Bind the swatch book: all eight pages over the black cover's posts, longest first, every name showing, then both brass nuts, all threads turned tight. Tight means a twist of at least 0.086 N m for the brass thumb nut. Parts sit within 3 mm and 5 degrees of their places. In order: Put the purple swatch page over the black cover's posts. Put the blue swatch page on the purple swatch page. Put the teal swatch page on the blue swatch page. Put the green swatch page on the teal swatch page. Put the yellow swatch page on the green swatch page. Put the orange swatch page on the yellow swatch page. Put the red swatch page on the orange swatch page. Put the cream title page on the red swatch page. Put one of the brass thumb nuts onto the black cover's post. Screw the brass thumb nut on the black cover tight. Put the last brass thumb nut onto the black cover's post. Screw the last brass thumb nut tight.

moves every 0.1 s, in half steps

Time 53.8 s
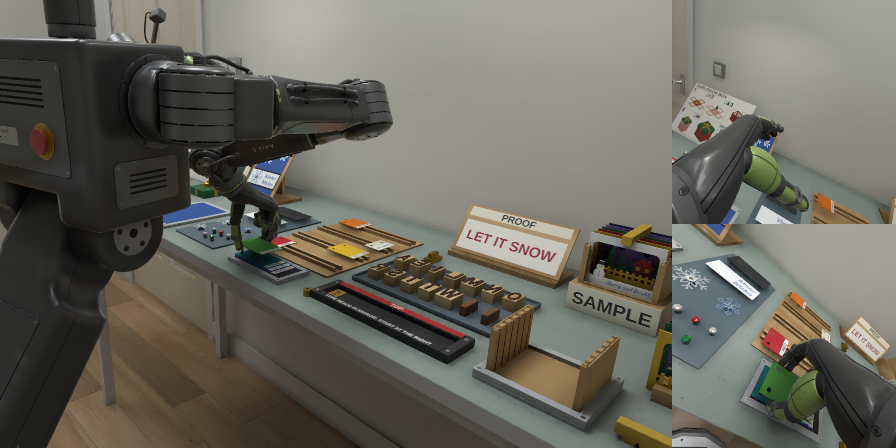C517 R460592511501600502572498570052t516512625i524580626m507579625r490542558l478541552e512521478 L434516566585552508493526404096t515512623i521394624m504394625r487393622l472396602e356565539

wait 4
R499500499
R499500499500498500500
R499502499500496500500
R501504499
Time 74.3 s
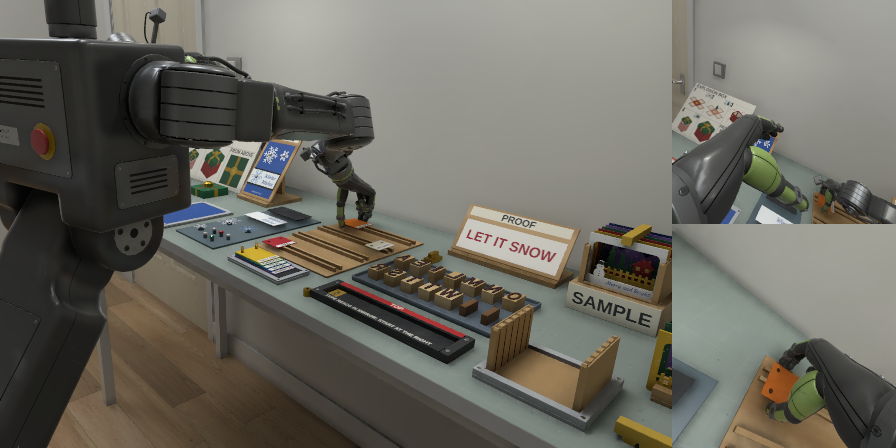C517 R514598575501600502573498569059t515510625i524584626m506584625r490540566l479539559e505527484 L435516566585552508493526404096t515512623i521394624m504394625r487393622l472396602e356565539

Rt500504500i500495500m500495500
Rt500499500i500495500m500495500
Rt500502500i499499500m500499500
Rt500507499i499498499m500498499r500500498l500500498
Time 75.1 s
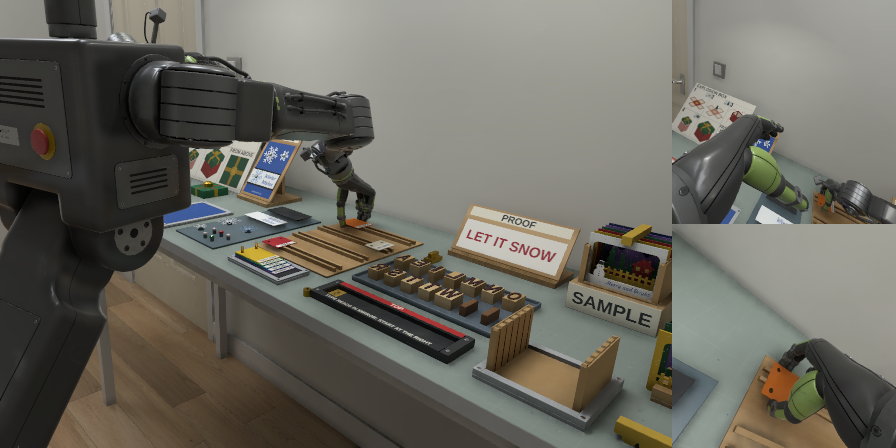C517 R514598575501600502573498569052t515513624i524580625m506580625r490540563l479539556e505527484 L435516566585552508493526404096t515512623i521394624m504394625r487393622l472396602e356565539

Rt500507500l500500498
R500490497r500500497l500500498
R500478497
R494464489i500496500r500501498l500501498
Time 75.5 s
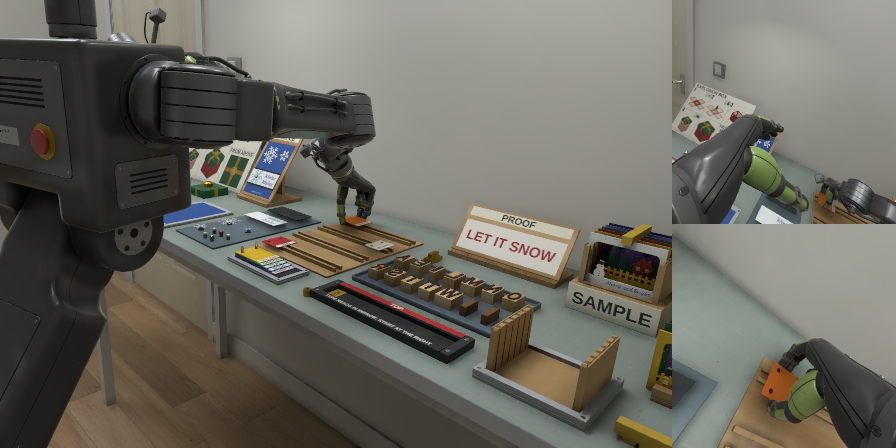C517 R514595575501600502573498569052t515512625i524579625m506579625r490540559l479540554e506526483 L435516566585552508493526404096t515512623i521394624m504394625r487393622l472396602e356565539

R484452479497500500500
R467458459
R447478437r500501499l500501499
R437496421
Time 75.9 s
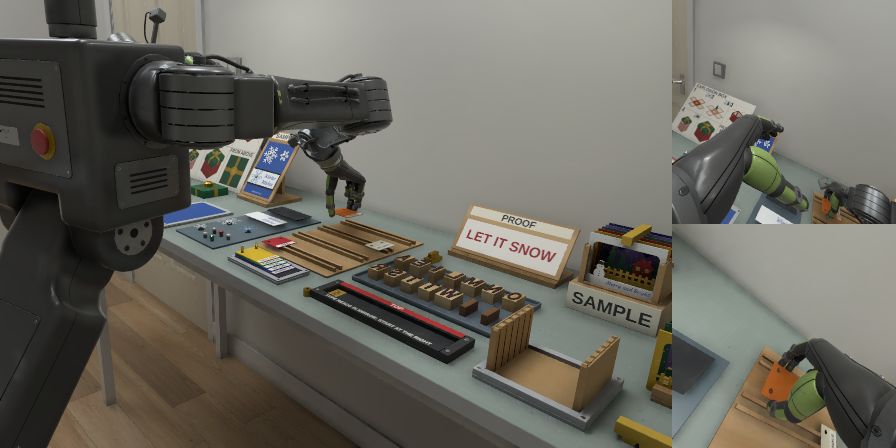C517 R506589565501600501572498569052t515512625i524579626m507579625r490541558l478541552e512519479 L434516566585552508493526404096t515512623i521394624m504394625r487393622l472396602e356565539

R433500417
R432500418
R432500418
R432500418
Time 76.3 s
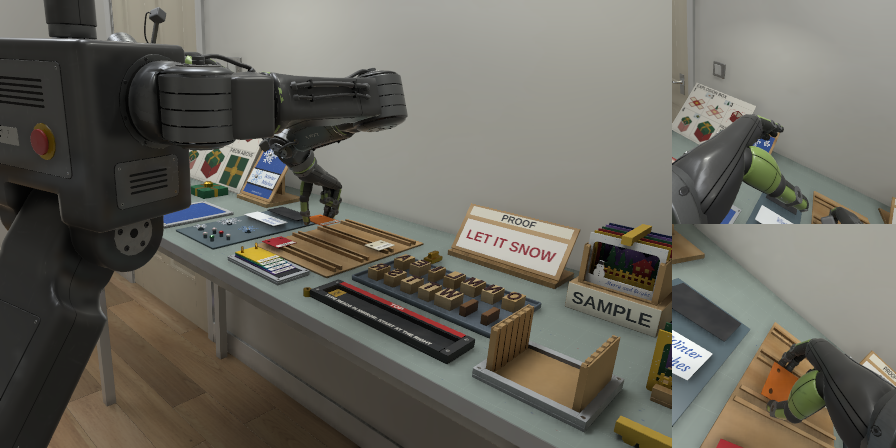C517 R491589548501600501572498569052t515512625i524579626m507579625r490541558l478541552e518516473 L435516566585552508493526404096t515512623i521394624m504394625r487393622l472396602e356565539

R432500418500498500500
R432500418
R432498418
R432500418
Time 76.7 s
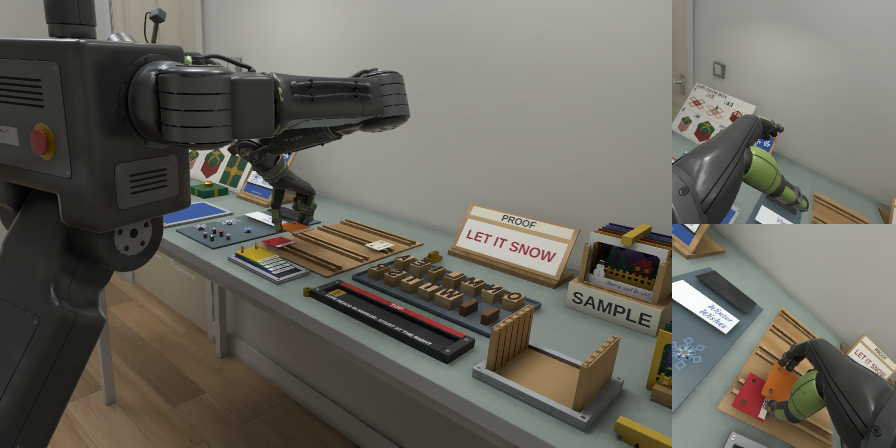C517 R476589530502600502572497570052t515512625i524579626m507579625r490541558l478541552e518516472 L435516566585552508493526404096t515512623i521394624m504394625r487393622l472396602e356565539

R430500420
R435500424
R443498432
R454500447
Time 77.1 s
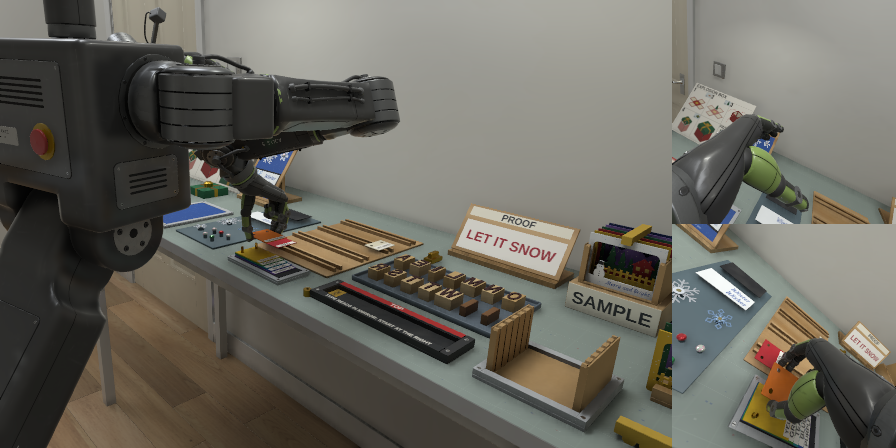C517 R463589515501600502572498570052t515512625i524579626m507579625r490541558l478541552e515519476 L434516566585552508493526404096t515512623i521394624m504394625r487393622l472396602e356565539

R467502462
R480506475
R490508487
R497508494
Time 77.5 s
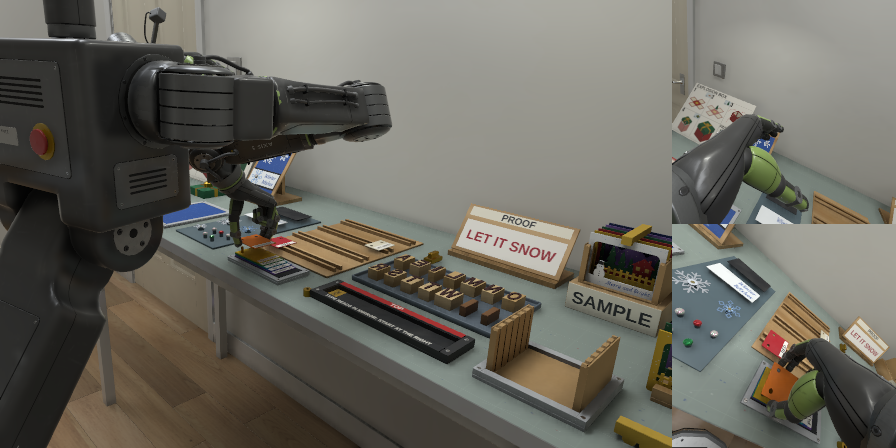C517 R459590511501600502572498570052t515512625i524579626m507579625r490541558l478541552e512522478 L434516566585552508493526404096t515512623i521394624m504394625r487393622l472396602e356565539

R500508497
R500506497
hold
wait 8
R501500499500498500500
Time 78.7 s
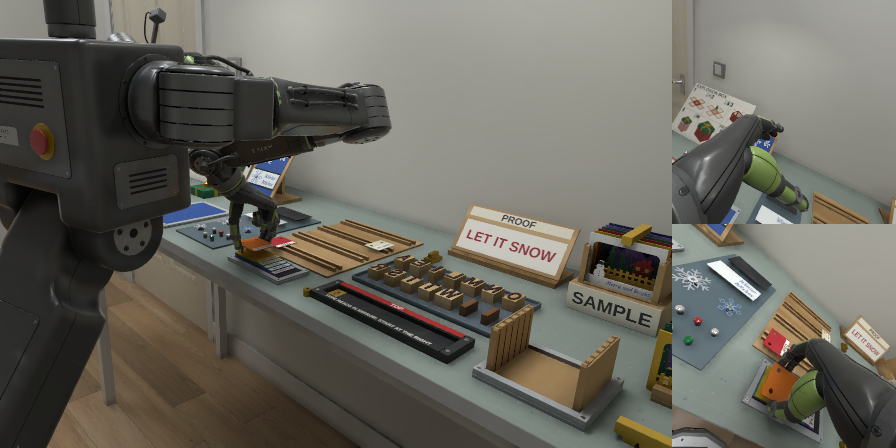C517 R459592511501600501572498570052t515512625i524579626m507579625r490541558l478541552e512522479 L434516566585552508493526404096t515512623i521394624m504394625r487393622l472396602e356565539

R500504500
R500506500
R499506499
R500506497
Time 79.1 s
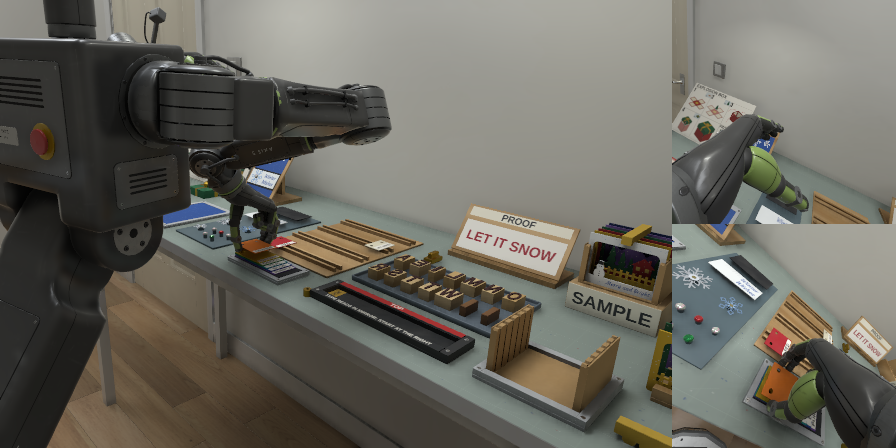C517 R459593511501600501571498570052t515512625i524579626m507579625r490541558l478541552e512523479 L435516566585552508493526404096t515512623i521394624m504394625r487393622l472396602e356565539

R500504497
R501504499
R501506499
R500508497
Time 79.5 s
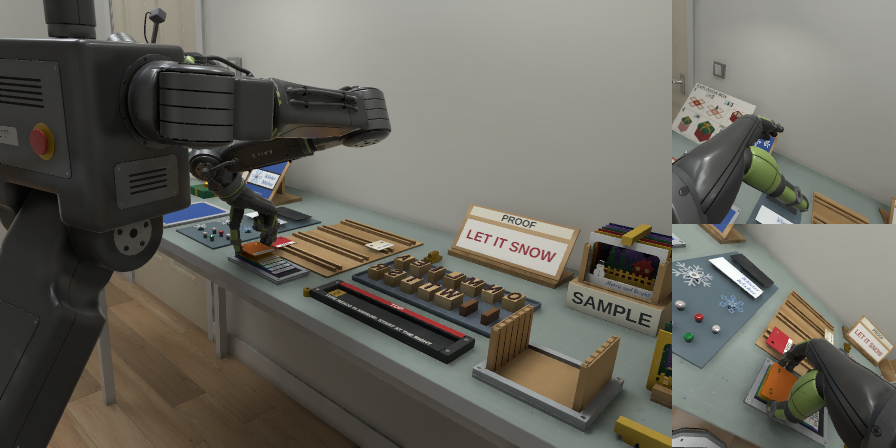C517 R459595511501600501571498570052t515512625i524579626m507579625r490541558l478541552e512524479 L434516566585552508493526404096t515512623i521394624m504394625r487393622l472396602e356565539

R500508497
R500506497
hold
hold
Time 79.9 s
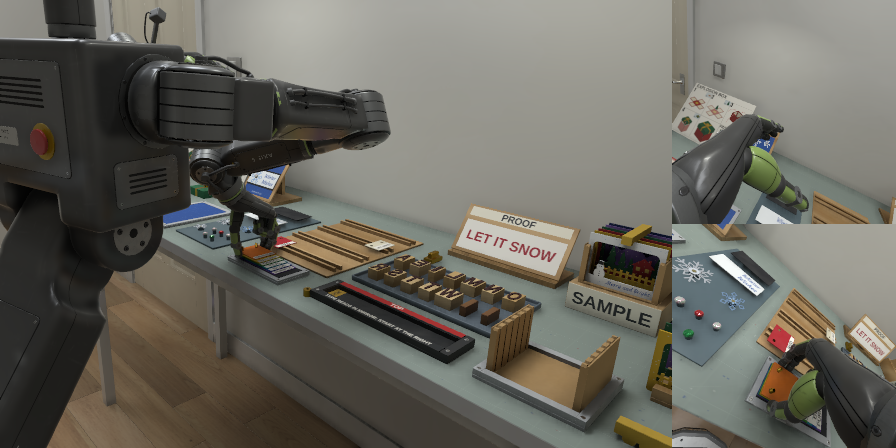C517 R459596511501600501571498570052t515512625i524579626m507579625r490541558l478541552e512525479 L434516566585552508493526404096t515512623i521394624m504394625r487393622l472396602e356565539

hold
Rt500504500i500498500m500498500
Rt500499500i500499500m500499500
Rt500498500i500502500m500502500
Rt500496500i500505500m500505500
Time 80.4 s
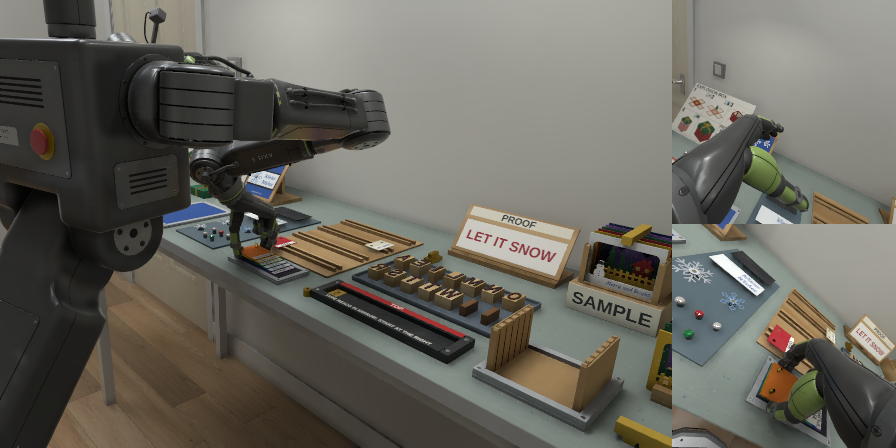C517 R459596511501600501571498570056t515510625i524580626m507581626r490541558l478541552e512525479 L434516566585552508493526404096t515512623i521394624m504394625r487393622l472396602e356565539

hold
Rt500499500i500504500m500504500r500500502l500499501
Rr500499504l500500503
Rl500500503
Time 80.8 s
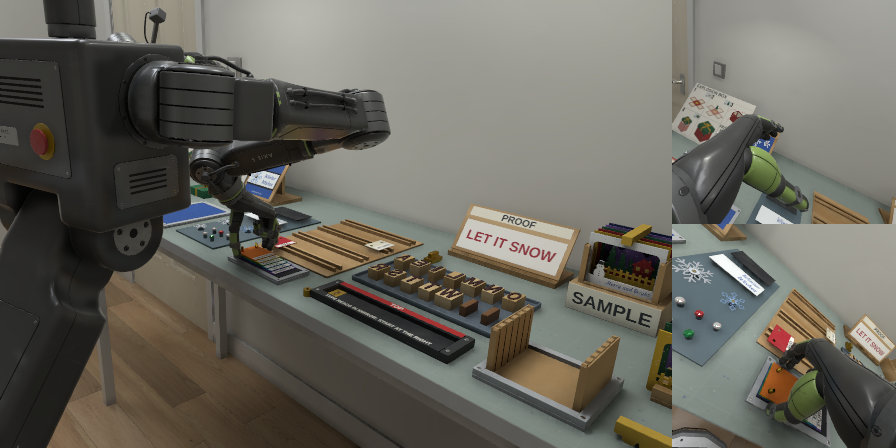C517 R459596511501600501571498570062t515508625i524585626m507585626r490541560l478541554e512525479 L434516566585552508493526404096t515512623i521394624m504394625r487393622l472396602e356565539

R500492500l500499503
R500480500r500500502l500499503
R504468504r500500502l500500502
R510460516r500500502l500500502
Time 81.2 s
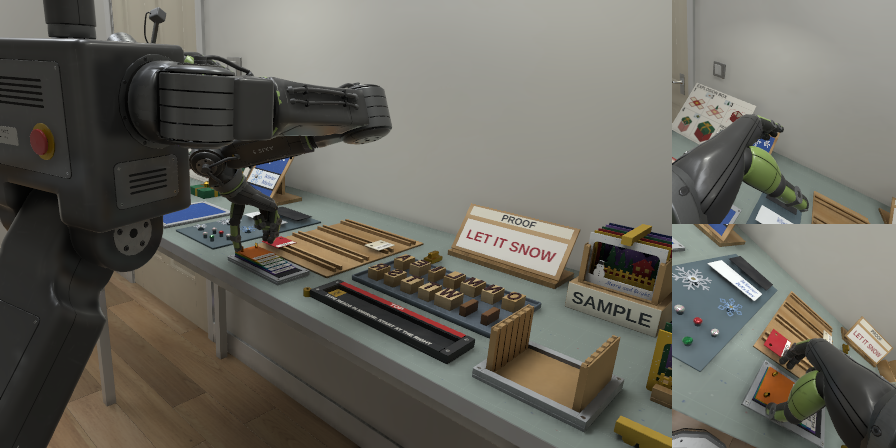C517 R460593512501600501571498570062t515508625i524585626m507585626r490540563l478540557e512523478 L434516566585552508493526404096t515512623i521394624m504394625r487393622l472396602e356565539

R520468539r500500502
R534488565r500500503l501499502
R540502576
R537504571
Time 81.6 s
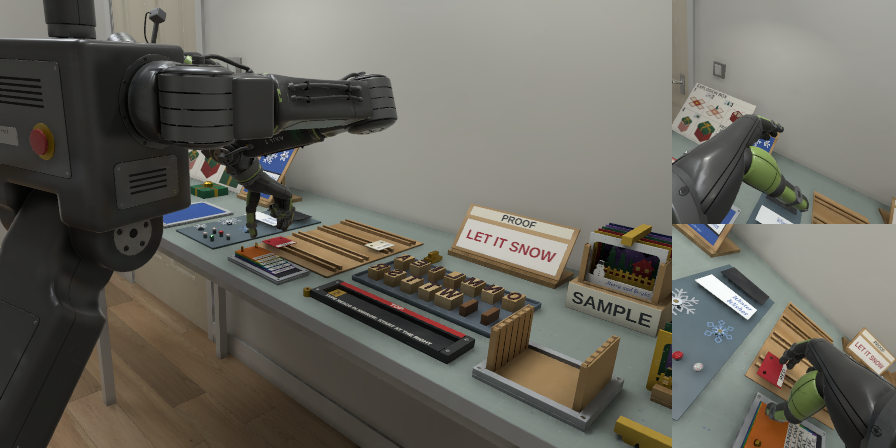C517 R467589526501600501571499570062t515508625i524585626m507585626r490540566l479539559e514518477 L435516566585552508493526404096t515512623i521394624m504394625r487393622l472396602e356565539

R527508552
R516516530
R509520514
R504516504
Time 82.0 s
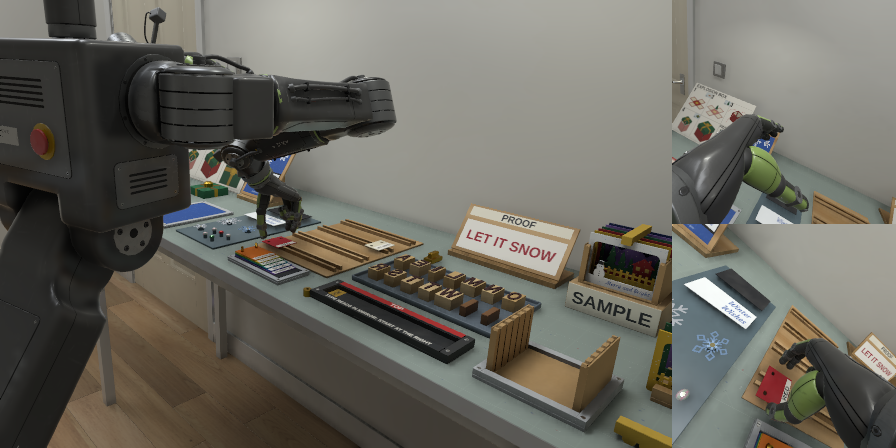C517 R470593533501600501571499570062t515508625i524585626m507585626r490540566l479539559e514519477 L434516566585552508493526404096t515512623i521394624m504394625r487393622l472396602e356565539

R500510500
R500508497
hold
R500502497
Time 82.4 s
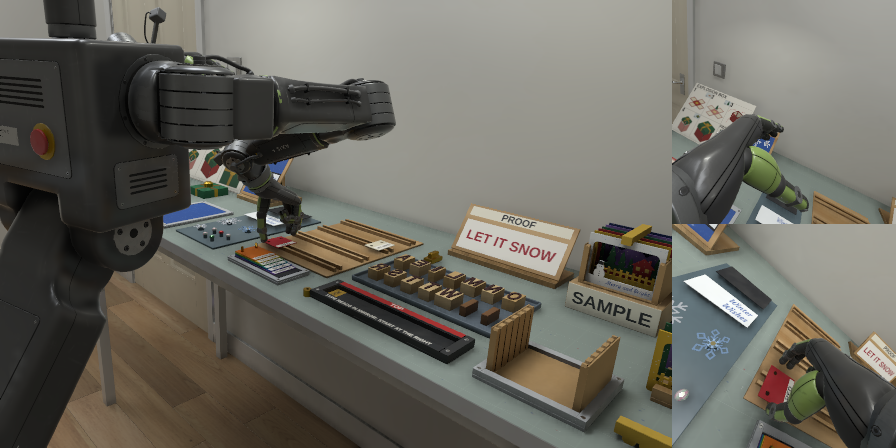C517 R470595533501600501571498570062t515508625i524585626m507585626r490540566l479539559e513521477 L434516566585552508493526404096t515512623i521394624m504394625r487393622l472396602e356565539

hold
hold
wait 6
R500500497499500501500
R501504499499500504500
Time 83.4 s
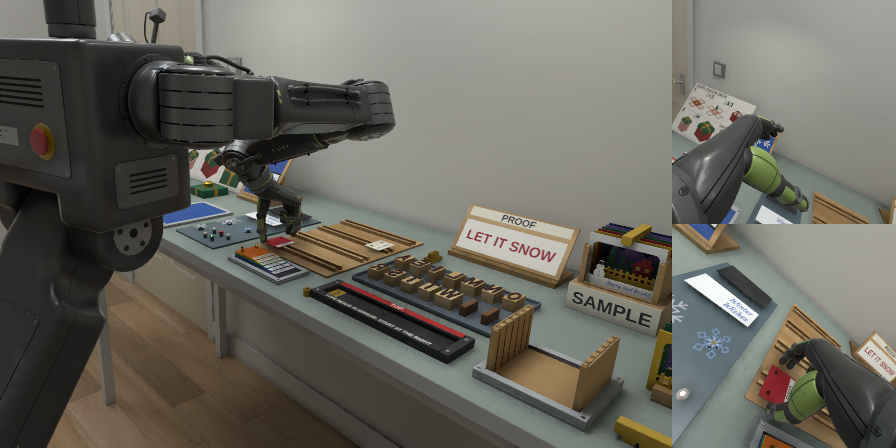C517 R470595533501600501571499570062t515508625i524585626m507585626r490540566l479539559e513521477 L434516566585552508493526404096t515512623i521394624m504394625r487393622l472396602e356565539

R501508499499500504500
R501508499
R500508497
R500508497
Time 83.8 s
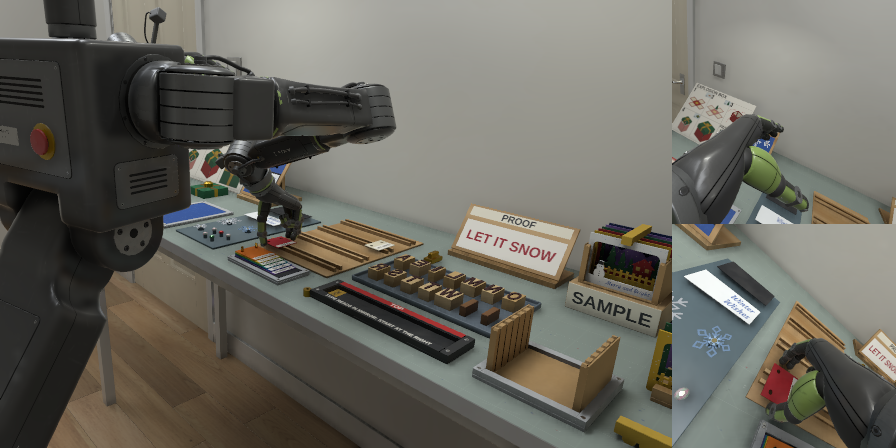C517 R470597533499600500571501570062t515508625i524585626m507585626r490540566l479539559e514522477 L435516566585552508493526404096t515512623i521394624m504394625r487393622l472396602e356565539

R500506497
R500504497
R500502497
R501502499
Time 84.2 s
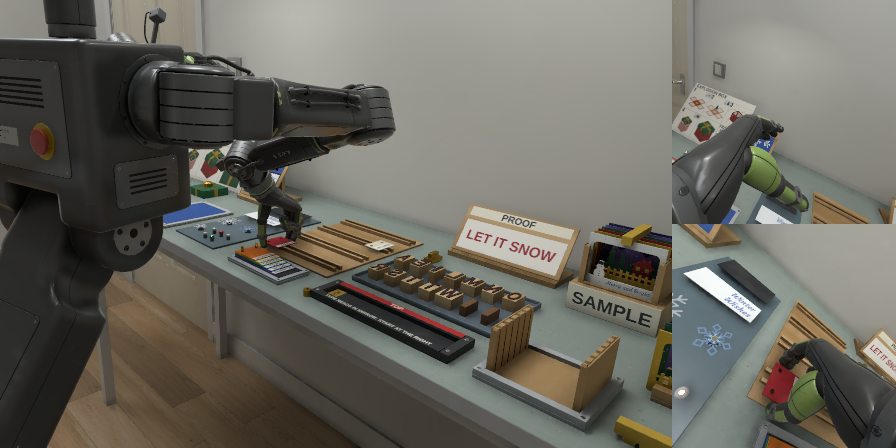C517 R470599533499600500571500570062t515508625i524585626m507585625r490540566l479539559e513523477 L434516566585552508493526404096t515512623i521394624m504394625r487393622l472396602e356565539

R500504497m500499500
R500498497
hold
hold
hold
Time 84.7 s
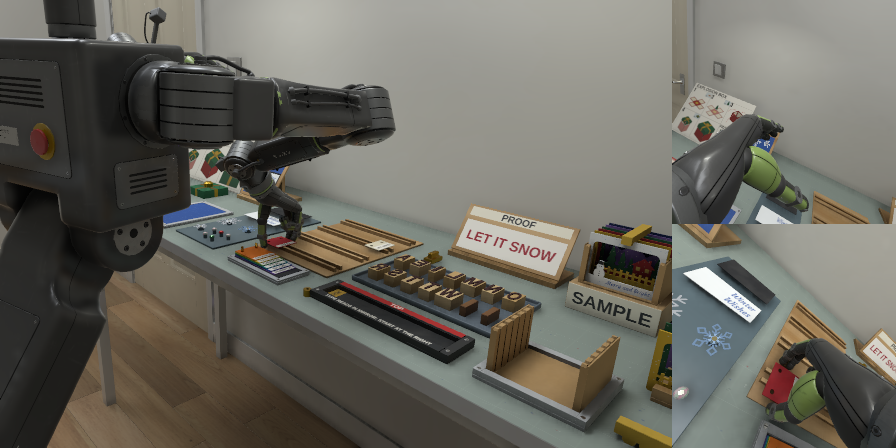C517 R470599533499600500571500570061t515508625i524585626m507584625r490540566l479539559e513523477 L435516566585552508493526404096t515512623i521394624m504394625r487393622l472396602e356565539

Rm500501500
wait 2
R499498499m499500500
R499496499501500496500
hold
R499496499
Rm501500500
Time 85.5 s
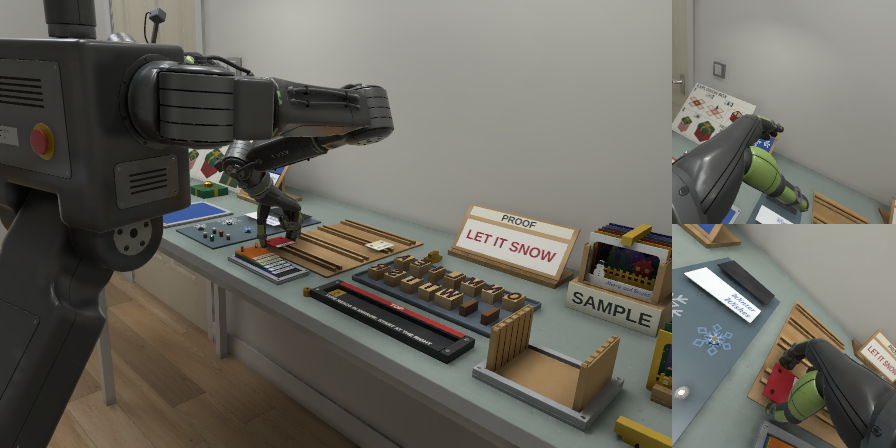C517 R470598533501600501571499570062t515508625i524585626m506585625r490540566l479539559e513523478 L434516566585552508493526404096t515512623i521394624m504394625r487393622l472396602e356565539

hold
R500498497t500503500i500497500m500496500
Rt500504500i500496500m500495500
Rt500504500i500496500m500495500
Rt500504500i500495500m500495500
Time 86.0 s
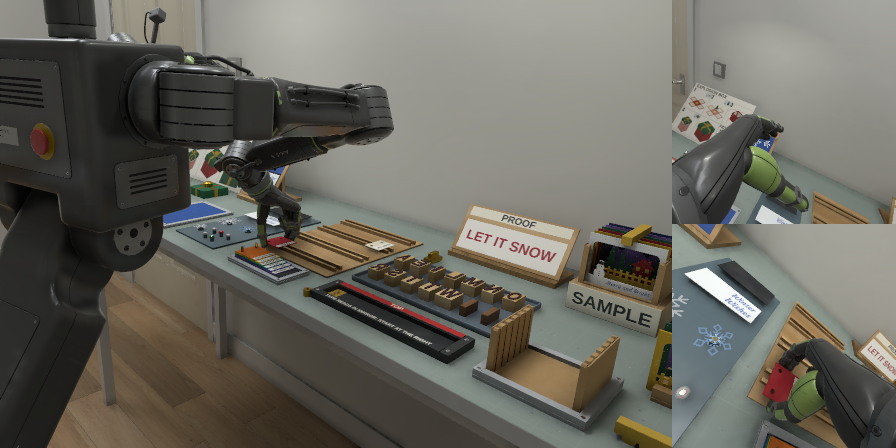C517 R470598533501600501571499570055t515511625i524582626m506581625r490540566l479539559e513523478 L434516566585552508493526404096t515512623i521394624m504394625r487393622l472396602e356565539

Rt500499500i500495500m500499500
Ri500495500
Rt500504500i499499500m500498500r500500499
Rt501510499i499499499m500496499r500500497l500500498
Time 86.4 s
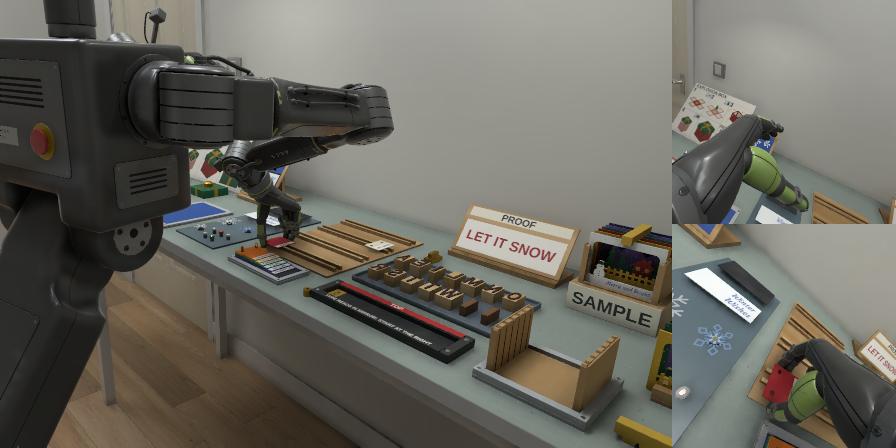C517 R470598533501600501571499570054t515510625i524578626m506579626r490540566l479539559e513523478 L434516566585552508493526404096t515512623i521394624m504394625r487393622l472396602e356565539

hold
Ri500497499m500496499r500500497l501500497
Ri500496500m500495499r500500497
Rt500507500l501501498
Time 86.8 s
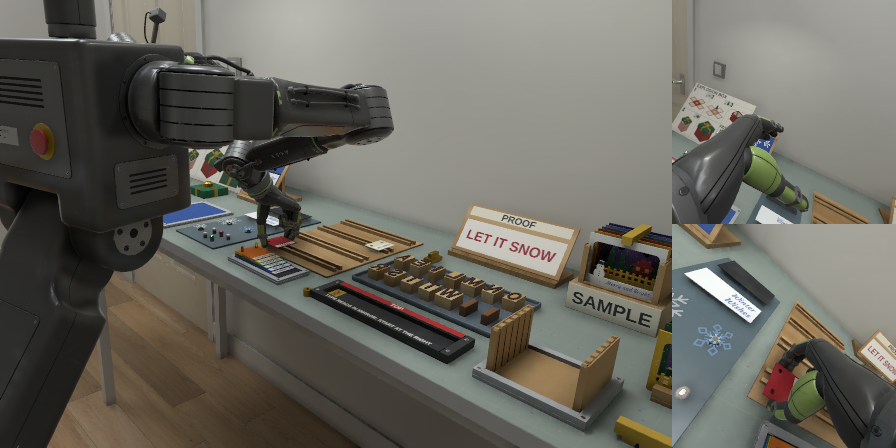C517 R470598533501600501571499570052t515512624i524580625m506579625r491540562l479539556e513523478 L434516566585552508493526404096t515512623i521394624m504394625r487393622l472396602e356565539

Rr500500497l500500498
R500496497
R500488497r499501497l500500498
R500476497
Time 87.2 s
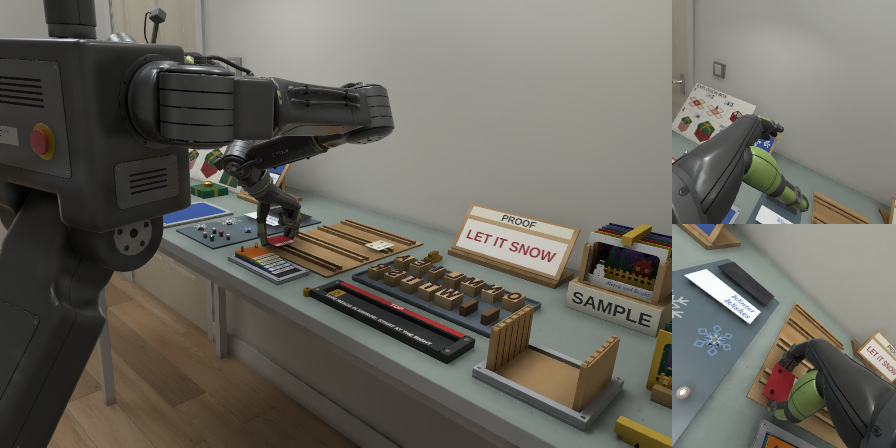C517 R470597533501600501571499570052t515512625i524579625m506579625r490541559l479540554e513522478 L435516566585552508493526404096t515512623i521394624m504394625r487393622l472396602e356565539

R494462489501502501500
R490452476r500501499l500501499
R477464452
R464484428
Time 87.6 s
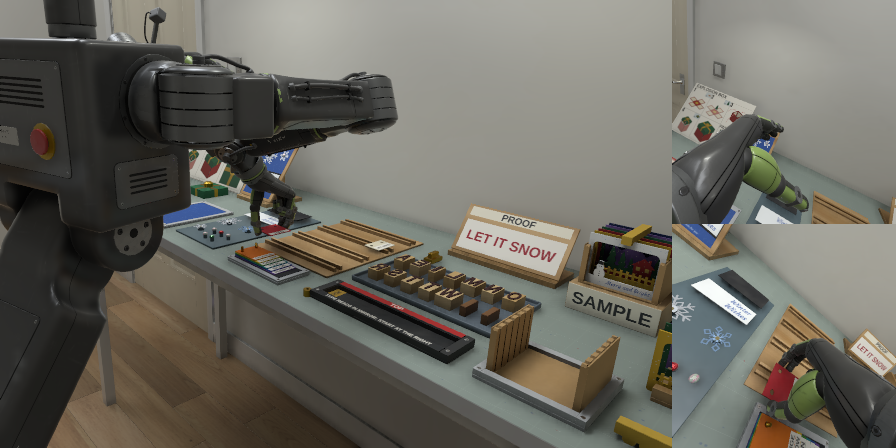C517 R466589526500600501572499570052t515512625i524579625m506579625r490542558l478541553e514518477 L435516566585552508493526404096t515512623i521394624m504394625r487393622l472396602e356565539

R461496422
R467498434
R476502451
R483504466
